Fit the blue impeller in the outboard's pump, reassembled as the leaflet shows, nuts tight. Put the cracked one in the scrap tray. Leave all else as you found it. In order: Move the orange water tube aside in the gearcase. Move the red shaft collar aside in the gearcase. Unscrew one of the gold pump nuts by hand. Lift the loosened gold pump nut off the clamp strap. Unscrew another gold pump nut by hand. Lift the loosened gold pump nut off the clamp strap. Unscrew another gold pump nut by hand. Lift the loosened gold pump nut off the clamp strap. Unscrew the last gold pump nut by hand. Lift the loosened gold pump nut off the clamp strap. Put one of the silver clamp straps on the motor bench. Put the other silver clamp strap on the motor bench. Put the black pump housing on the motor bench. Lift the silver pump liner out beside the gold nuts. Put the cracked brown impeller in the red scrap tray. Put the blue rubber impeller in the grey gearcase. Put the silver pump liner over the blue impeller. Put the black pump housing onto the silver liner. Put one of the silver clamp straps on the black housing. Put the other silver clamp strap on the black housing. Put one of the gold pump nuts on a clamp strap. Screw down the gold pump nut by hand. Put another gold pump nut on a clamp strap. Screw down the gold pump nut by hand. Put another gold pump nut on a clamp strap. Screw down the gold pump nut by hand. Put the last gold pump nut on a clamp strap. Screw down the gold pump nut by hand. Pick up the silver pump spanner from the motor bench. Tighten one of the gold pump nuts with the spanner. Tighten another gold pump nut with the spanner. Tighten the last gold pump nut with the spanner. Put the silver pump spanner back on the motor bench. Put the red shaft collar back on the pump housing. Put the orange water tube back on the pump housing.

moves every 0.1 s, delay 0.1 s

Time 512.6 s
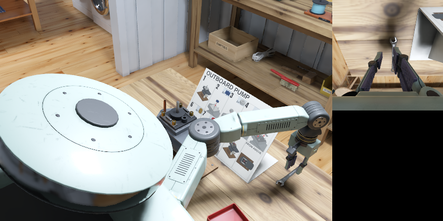C539 R618722444501600500440500580026e529670428

R485456459
R485456459e489466497
R485458459e490465495
R485459458499500501500
R485461459
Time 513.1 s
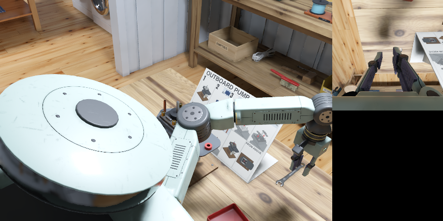C539 R610698422501600501440500580026e522655428

R487468464
R489475469
R492485477
R494492484
R497497492
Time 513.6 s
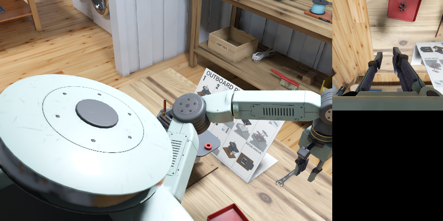C539 R604683404501600501440500580026e519646426

hold
hold
hold
B500502500
B499505500
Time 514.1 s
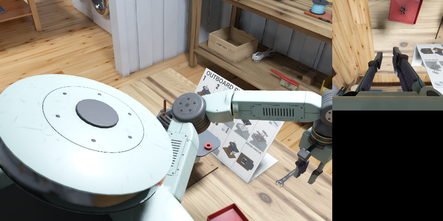C539 R603682402500600500440500580026e519646426

R500500500 B498510500
B497516500
B496521501
B496525501
B495529501
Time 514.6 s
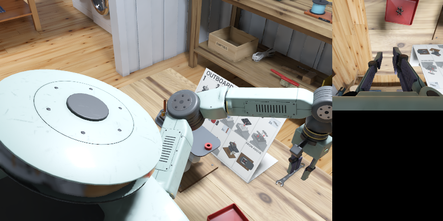C539 R598682407500600500440500580026e514646430

B494534500
B493537500
B493539501
B493541501
B493542501
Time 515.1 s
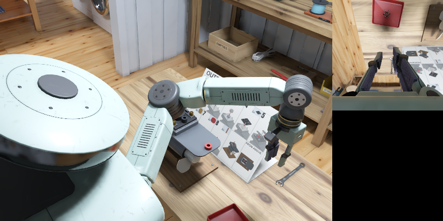C539 R584682420500600500440500580026e500646443

B493542501
B493542501
B493541501
B493540501
B493536501
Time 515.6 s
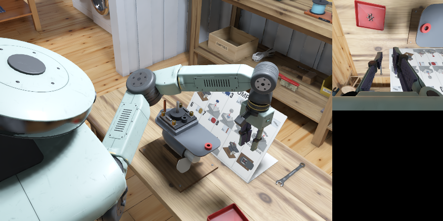C539 R566682436500600500439500580026e482646459

B494534500
B495531500
B495528501
B496522501
B497517500
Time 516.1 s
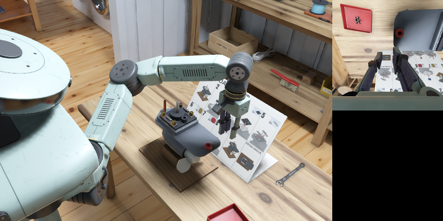C539 R552682449500600500439500579026e469646471

B498512500
B499507500
hold
hold
hold
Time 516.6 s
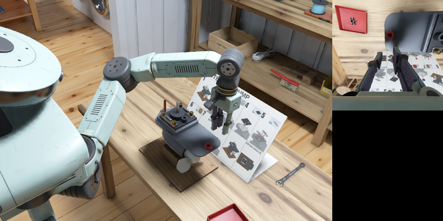C539 R548682453500600500439500579026e464646475

hold
R494503497500500500515
R487507494
R481513492
R480518491500499500500
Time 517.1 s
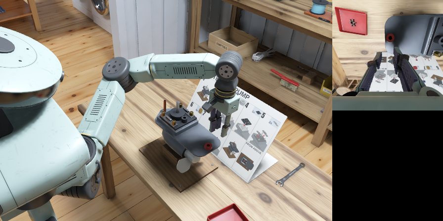C539 R545683451500600500439500580032e462646476

R484517492
R489514495
R494507498
hold
R500500500
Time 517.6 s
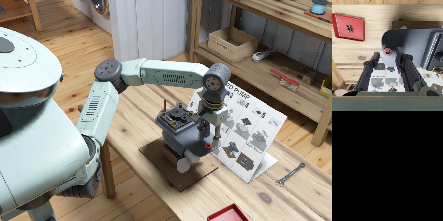C539 R538691448500600500439500579041e455650479

hold
hold
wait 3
R501500499
hold
hold
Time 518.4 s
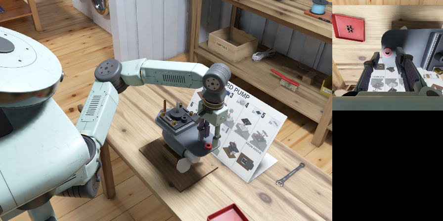C539 R538691448500600500439500579041e456650479

hold
R500506499
R500512499
R500514499
R500512499
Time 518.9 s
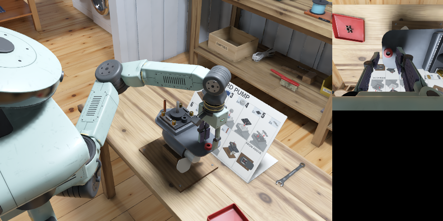C539 R538693447500600500439500579041e456651479

R500507500
hold
hold
R500500500500500500470
hold
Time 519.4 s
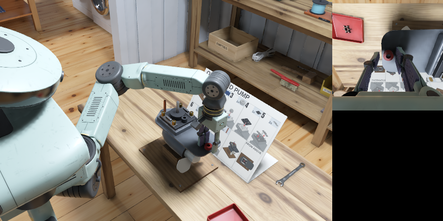C539 R538697447500600500439500579041e456653480

hold
hold
hold
hold
hold
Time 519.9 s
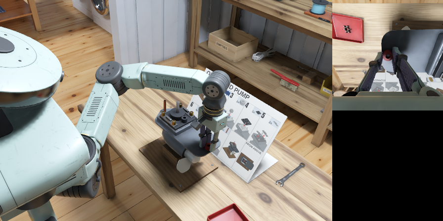C539 R538697447500600500439500579024e456653480

hold
R500491500
R498481502
R494473507
R489469515
R482467525
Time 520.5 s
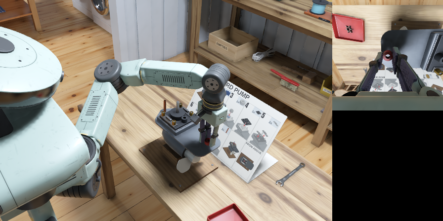C539 R538691448500600500439500579023e455649479

R475468533
R471472538
R469476541500500501500e466486496
R470481540e465482493
R473486535e472490495
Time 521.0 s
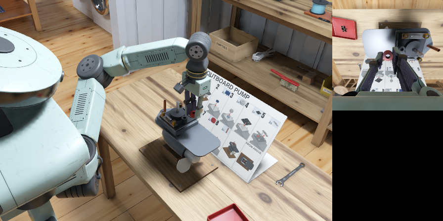C539 R523673466500600499439501579023e439644478

R477492529
R482497524
R489502515
R495506507
hold
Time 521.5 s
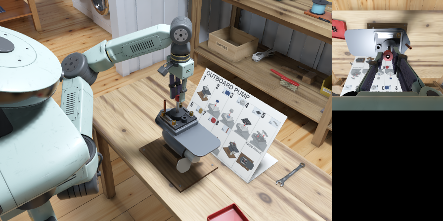C539 R512669481500600499439501579023e429643477

hold
hold
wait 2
R500501500
R500502500
R500503500
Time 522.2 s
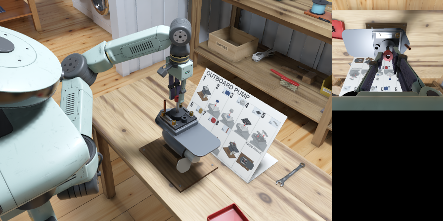C539 R512671481500600500439500579023e428644478

R500504500
R500505500
R500506500
R499506500
R499506500
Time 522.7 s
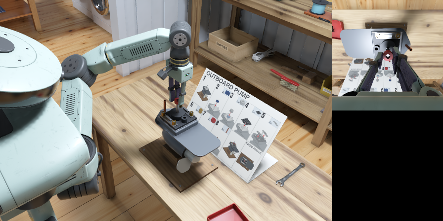C539 R512674481500600500439500579023e428645478

R500505500
R501505500
R500505500
R500506500
R500506500
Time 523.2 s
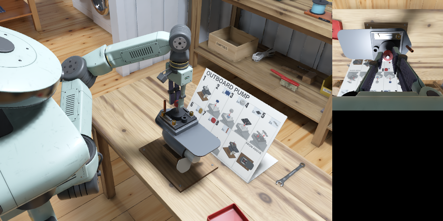C539 R512676481500600500439500579023e427647478

R500506500
R500506500
R500506500
R500505500
R500505500
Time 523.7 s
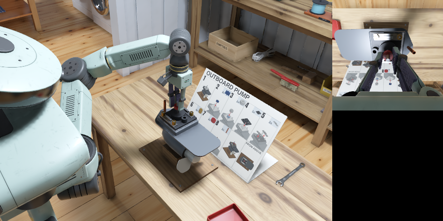C539 R512680481500600500439500579023e427648479

R500506500
R500506500
R500505500
R500505500e497498499
R500506500e496496498
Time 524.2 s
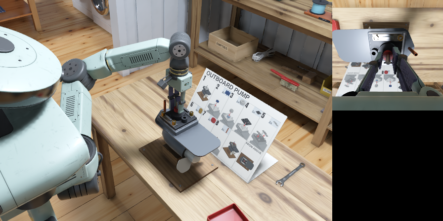C539 R512683481500600500439500579023e426650479

R499506500e497497498
R500504500e498498499
hold
hold
hold
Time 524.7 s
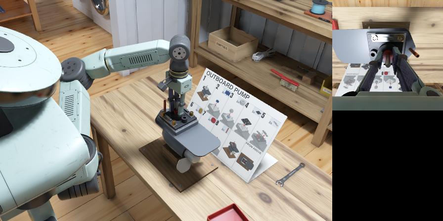C539 R512685481500600500439500579023e425648479

R500500500500500500518
hold
hold
hold
hold
hold
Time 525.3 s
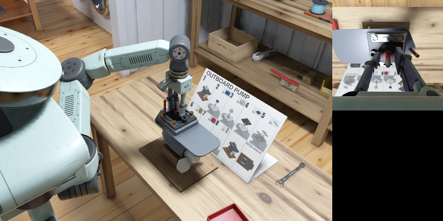C539 R512685481500600500439500579038e425648479

hold
hold
R500490500
R500479501500500500482
R499468502
R497460504
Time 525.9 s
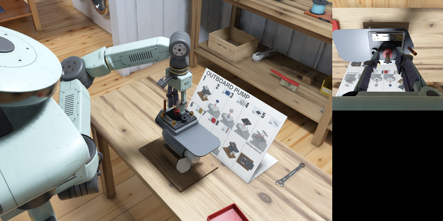C539 R512680481500600500439500579041e426646478

R494454508
R490456512
R487469516
R486483520
R485502521
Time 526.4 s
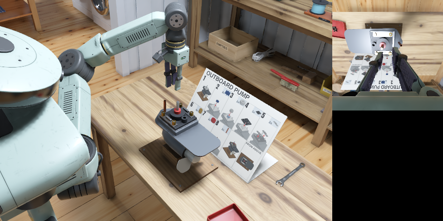C539 R507659486500600500439500579023e427638475

R486519519
R488533516e483516504
R492539511
R495535506
R498527503
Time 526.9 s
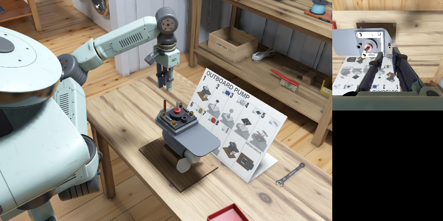C539 R501668495500600500439500579023e420644476

R499517501
R499510500
R500507500
R500505500
R500503500
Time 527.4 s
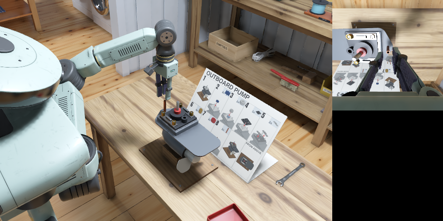C539 R500679496500600500439500579023e418649477

hold
hold
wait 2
R500510500e496495497
R500519500e493494496
R500520500e494499498
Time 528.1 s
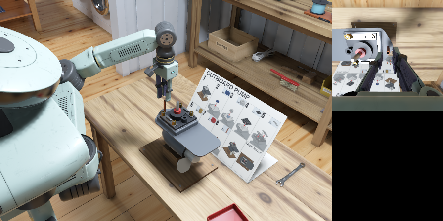C539 R500680496500600500439500579023e417649477

R500516500
R500509500
hold
hold
R500500500500500500476
hold
